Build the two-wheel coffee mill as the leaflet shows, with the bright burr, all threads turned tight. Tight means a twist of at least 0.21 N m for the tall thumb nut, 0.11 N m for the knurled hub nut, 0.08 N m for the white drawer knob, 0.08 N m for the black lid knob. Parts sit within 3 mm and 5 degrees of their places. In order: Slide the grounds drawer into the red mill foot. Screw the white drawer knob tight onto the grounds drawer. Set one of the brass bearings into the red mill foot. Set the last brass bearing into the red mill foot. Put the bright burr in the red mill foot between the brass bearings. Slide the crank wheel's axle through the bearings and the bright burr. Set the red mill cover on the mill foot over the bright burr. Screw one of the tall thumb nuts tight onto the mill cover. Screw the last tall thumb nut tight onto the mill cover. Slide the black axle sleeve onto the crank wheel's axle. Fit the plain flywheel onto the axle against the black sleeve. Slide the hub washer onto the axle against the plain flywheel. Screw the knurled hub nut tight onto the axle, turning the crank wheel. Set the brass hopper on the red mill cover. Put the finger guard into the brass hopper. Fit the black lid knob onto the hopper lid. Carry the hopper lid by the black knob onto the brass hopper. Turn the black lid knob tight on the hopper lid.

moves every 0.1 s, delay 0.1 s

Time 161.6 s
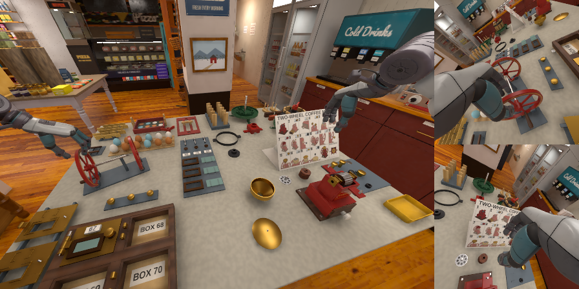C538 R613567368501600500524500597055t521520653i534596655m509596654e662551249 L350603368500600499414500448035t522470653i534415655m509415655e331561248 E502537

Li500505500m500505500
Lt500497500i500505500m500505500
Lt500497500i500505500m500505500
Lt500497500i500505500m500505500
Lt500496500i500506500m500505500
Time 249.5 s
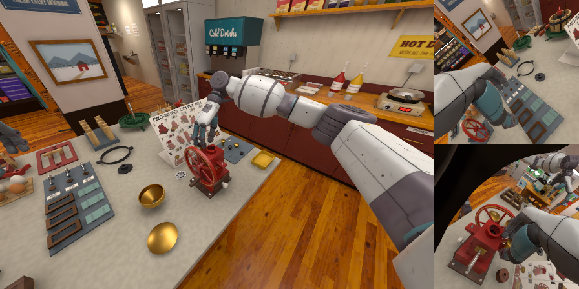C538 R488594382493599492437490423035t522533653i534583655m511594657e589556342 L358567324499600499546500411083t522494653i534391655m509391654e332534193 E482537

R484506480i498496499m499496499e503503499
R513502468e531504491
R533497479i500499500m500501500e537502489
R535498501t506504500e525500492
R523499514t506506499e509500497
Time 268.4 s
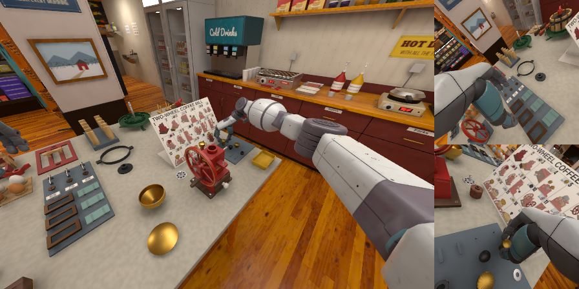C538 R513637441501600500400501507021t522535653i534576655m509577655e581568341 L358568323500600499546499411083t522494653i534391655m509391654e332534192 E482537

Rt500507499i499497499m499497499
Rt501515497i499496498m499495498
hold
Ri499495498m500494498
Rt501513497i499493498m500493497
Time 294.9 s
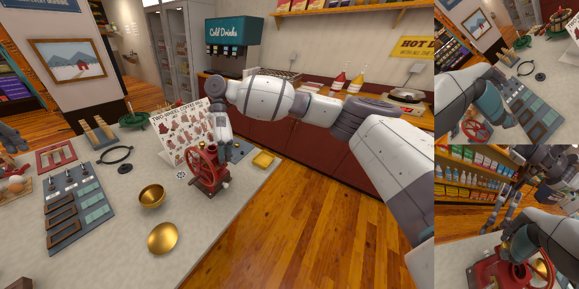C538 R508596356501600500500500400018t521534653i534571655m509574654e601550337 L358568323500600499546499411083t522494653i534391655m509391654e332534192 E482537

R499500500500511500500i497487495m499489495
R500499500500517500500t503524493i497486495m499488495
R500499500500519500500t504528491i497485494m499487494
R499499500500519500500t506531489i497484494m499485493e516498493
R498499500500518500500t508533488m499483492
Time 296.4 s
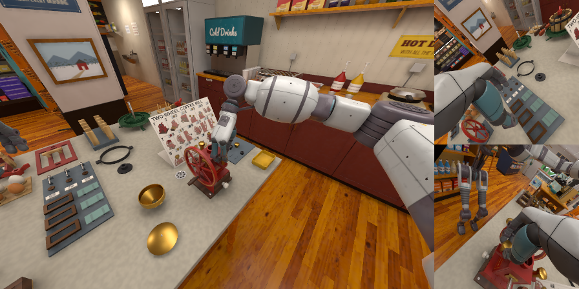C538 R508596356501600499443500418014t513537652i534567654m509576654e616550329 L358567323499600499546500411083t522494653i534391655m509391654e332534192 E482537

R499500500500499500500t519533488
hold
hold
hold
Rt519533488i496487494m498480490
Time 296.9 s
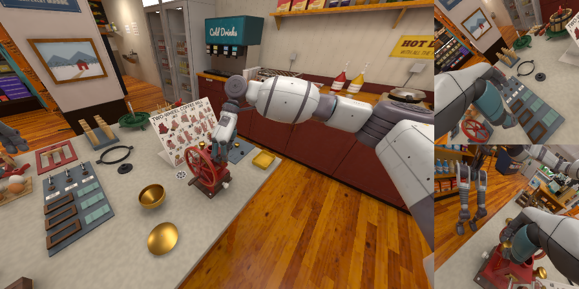C538 R508596356500600499444499417014t515537652i535567654m509576655e616550329 L358568323500600499546499411083t522494653i534391655m509391654e332534192 E482537

R500500500500500500500
hold
hold
hold
R500500500500500500500
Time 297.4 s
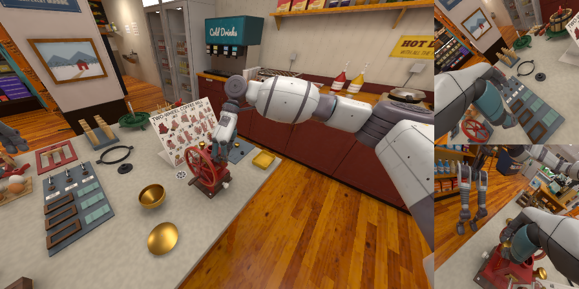C538 R508596356500600499444499417014t518536653i534567654m509576654e616550329 L358567323500600499546499411083t522494653i534391655m509391654e332534192 E482537

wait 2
Rt517533487
Rt516532489m499481491
R500500500500502500500t508516496i498494498m500490496
R499500500500504500500t499500500i500499500m500499500
Rt500499500i500501500m500501500
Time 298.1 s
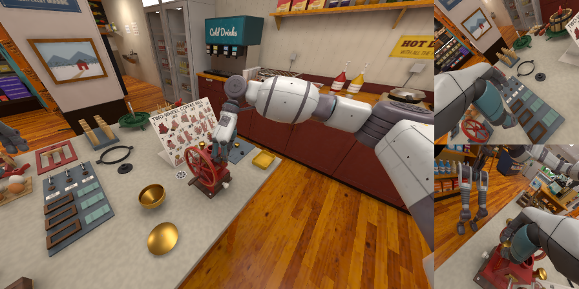C538 R508596356500600499444499417016t518535653i535567654m509576655e616550329 L358567323500600499546499411083t522494653i534391655m509391654e332534192 E482537

hold
Rt501500500i500502500
R499500500500500499500t501499500i500502500m500501500
R499500500t501496500i500506500m500505500
Rt503493500i500514500m500510499
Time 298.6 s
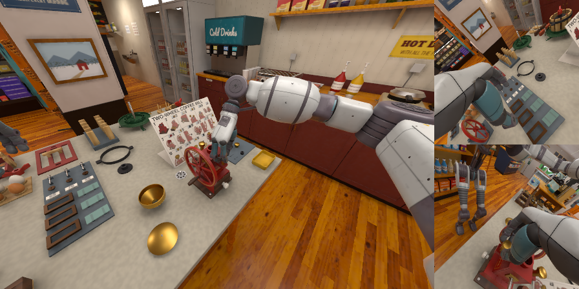C538 R508596356501600499443500418022t518532653i535571654m509579655e616550329 L358567323500600499546499411083t522494653i534391655m509391654e332534192 E482537

Ri500517500m500507500
Rt502499500i499511500m500503500
R500498500t501503500i499503500
R500493500m500499500
R501485501t500501500i499500500m500501500
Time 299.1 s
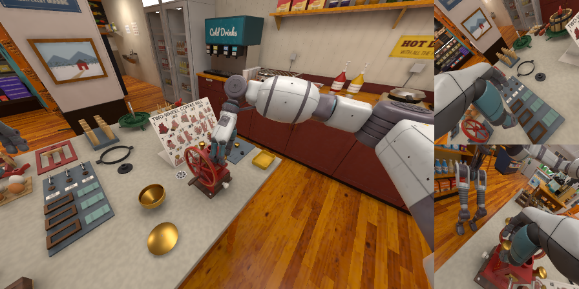C538 R508595356501600499443500418035t521530653i534585654m509585655e616550329 L358567323500600499546499411083t522494653i534391655m509391654e332534192 E482537

R503476507500503500500
R508474516500506500500
R518483535500513500500e509490495
R526498550500520500500e513496492
R530513557501524500500e516501490
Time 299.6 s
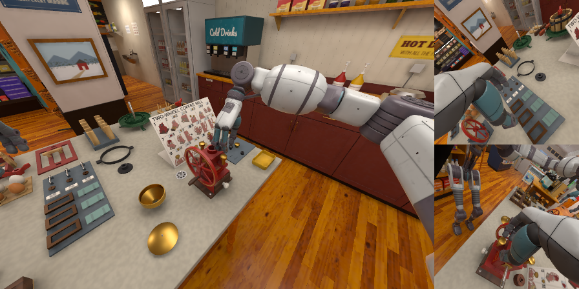C538 R514586368501600499430500429036t521530653i533586654m509587655e619546328 L358568323500600499546500411083t522494653i534391655m509391654e333534192 E482537

R529525555501524500500e513508491
R527537552501524500500e513509491
R525542549502524500500
R525547547502525499500
R525545548502525500500
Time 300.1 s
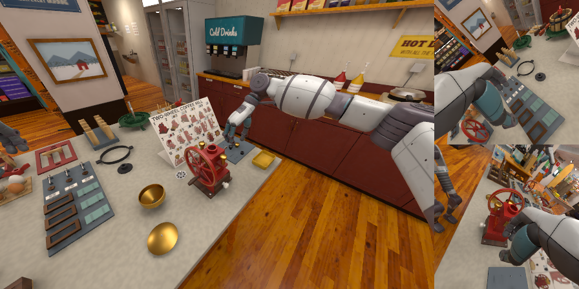C538 R527601390500600499409500459036t521530653i533586654m509587655e623549325 L358567323500600499546499411083t522494653i534391655m509391654e332534192 E482537

R525547548502524500500
R524546547502524500500e501513497
R521541542502522500500e498510500
R518534535502518500500
R512526524502513499500
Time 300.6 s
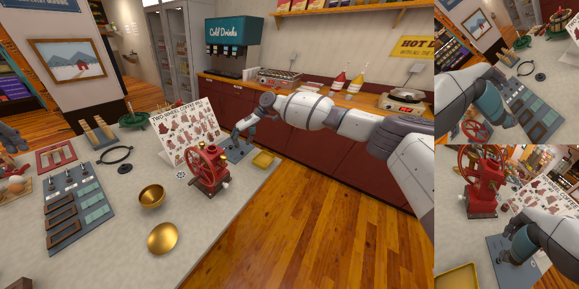C538 R539622413500600499400500498036t521530653i533586654m509587655e623557323 L358568323499600499546500411083t522494653i534391655m509391654e332534192 E482537

R508516515502508499500
R503506507
R501503502501501500500
hold
hold
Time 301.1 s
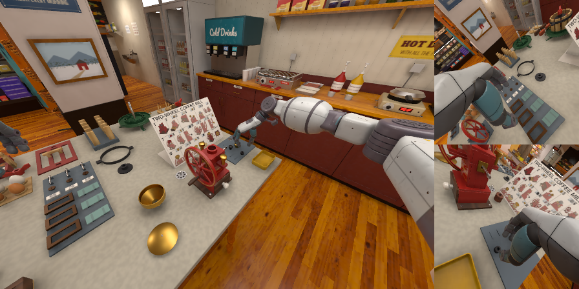C538 R542628419501600501400501508036t521530653i533586654m509587655e622560324 L358568323500600499546499411083t522494653i534391655m509391654e332534192 E482537

R499501500
R499505500
R499511500
R499520500
R498526501500499501500
R498528501e494510502
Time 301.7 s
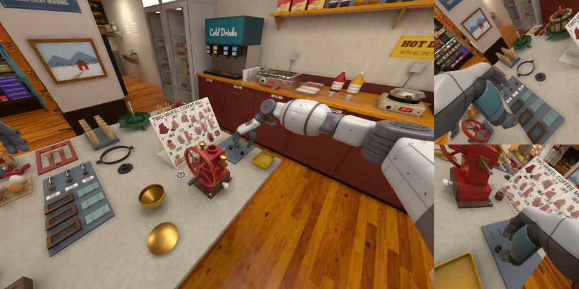C538 R542632419501600501400501508036t521530653i533586654m509587655e621561324 L358568323500600499546499411083t522494653i534391655m509391654e332534192 E482537

R499524501t500501501m500498500
R500516500t500504501i500497501m500495500
R501510499t500505500
R500505500t500506500i500496501m500495500
Rt500506500i500494500m500495500
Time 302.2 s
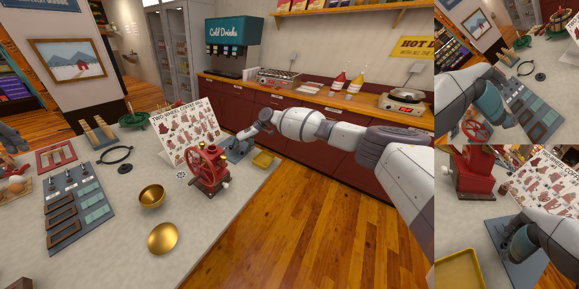C538 R541643419500600501400500507029t521533654i533584655m509582655e619566325 L358568323500600499546499411083t522494653i534391655m509391654e332534192 E482537

Rt500505500i500493500m500495500
Rt500505500i500493500m500495500
Rt500506500i500493500m500495500
Rt500506500i500493500m500495500
Rt500501499i500498499m500495500
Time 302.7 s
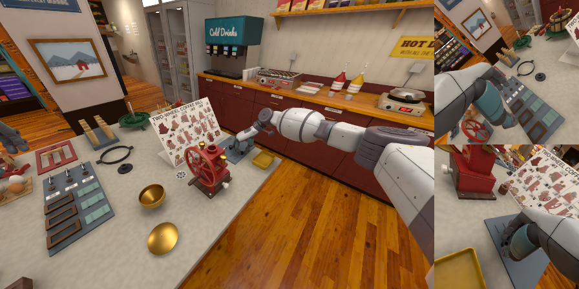C538 R541643419500600501400500507015t521540654i534575656m509575655e619566325 L358568323500600499546499411083t522494653i534391655m509391654e332534192 E482537

Rt501506498i500496498m500499499
Rt501511497i499495498m500497498
Rt502514496i499494498m500497497
Rt501511497m500496498
hold
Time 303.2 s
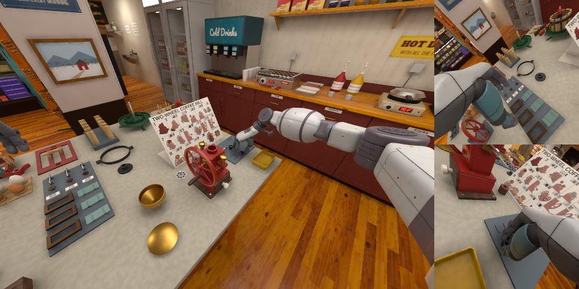C538 R541643419500600501400500507012t521541653i534574655m509574654e619566325 L358568323500600499546499411083t522494653i534391655m509391654e332534192 E482537

hold
R500493500
R500485500
R499474499497502500500m500495498
R498470497492505501500t502511497
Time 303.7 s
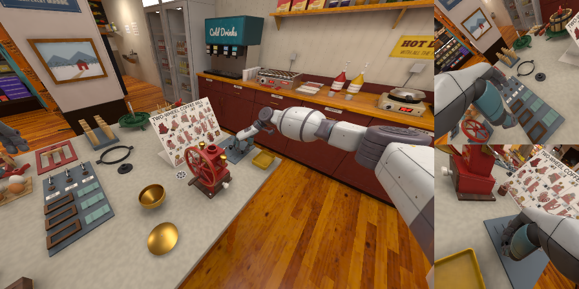C538 R541639419500600501400500507012t521541653i534573655m509574654e620564325 L358568323500600499546499411083t522494653i534391655m509391654e332534192 E482537

R495472494482509503500i499494498e492491507
R492479492474514505500e485495511
R490484491469517506500t501512497i499493498e482500512
R489484491468518506500t502513497m499494498
R491486488467517506500i498493498
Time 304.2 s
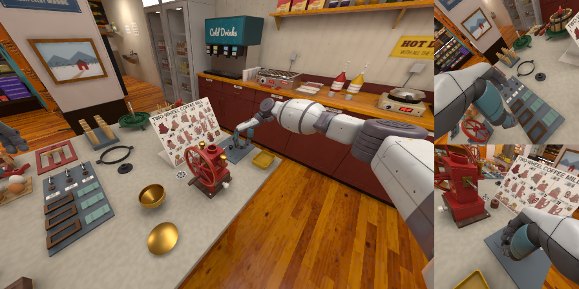C538 R538627414491595470403498525012t521541653i534573655m509574654e616561328 L358567323500600499546500411083t522494653i534391655m509391654e332534192 E482537

R490487487467517506500
R491487487468518506500
R491488487468518506500
R491488486468518506500
R491488485467518507500e512525486
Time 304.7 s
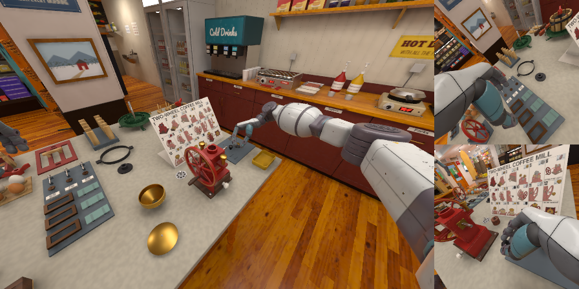C538 R531618406462560429416511554011t521542654i534573655m508574654e613567328 L358567323500600499546499411083t522494653i534391655m509391654e332534192 E482537

R491488484467518507500e517534480
R492489483467518506500e520538475
R491488482469517506500e523535472
R489489480472515506500e523531470
R486493478481510504500e520521476
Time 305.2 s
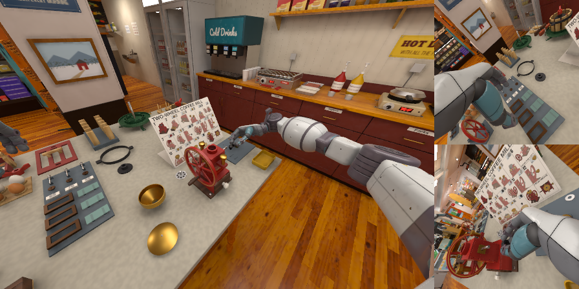C538 R525611398438517423431533564011t521542654i534573655m508574654e620581319 L358567323500600499546499411083t522494653i534391655m509391654e332534192 E482537

R483496479491505502500
R488499487497502501500
R494500495
hold
hold
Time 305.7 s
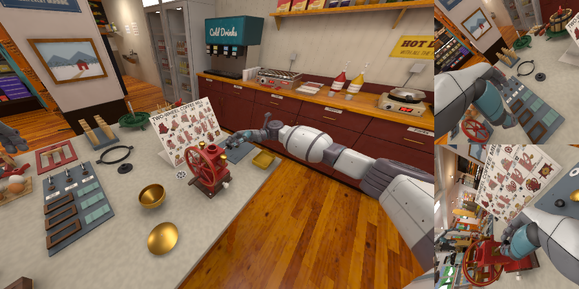C538 R519608391430501428435542564011t521542654i534573655m508574654e627586312 L358567323500600499546499411083t522494653i534391655m509391654e333534192 E482537

hold
hold
R498499499501500500500
R497499498501499499500
R496499497
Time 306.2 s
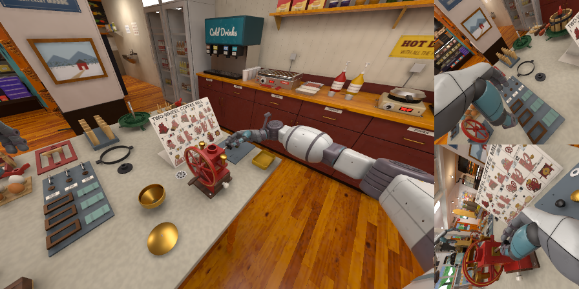C538 R519608391430501428435541564011t521542654i534573655m508574654e626586312 L358567323500600499546499411083t522494653i534391655m509391654e332534192 E482537

R496500497
R496500496
R496500495t501512496
R496499495
R496500496
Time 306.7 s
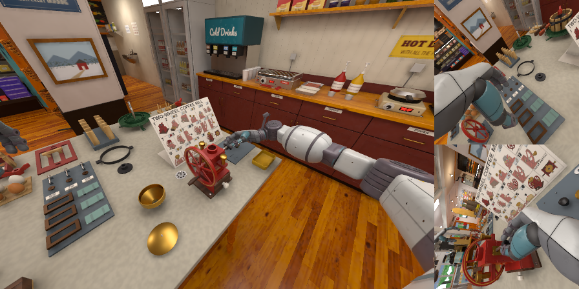C538 R517608389431502428435542563011t521542654i534573655m508574654e627586312 L358567323500600499546499411083t522494653i534391655m509391654e332534192 E482537

R497500496
R496500496
R496500496
R496500496
R497500495
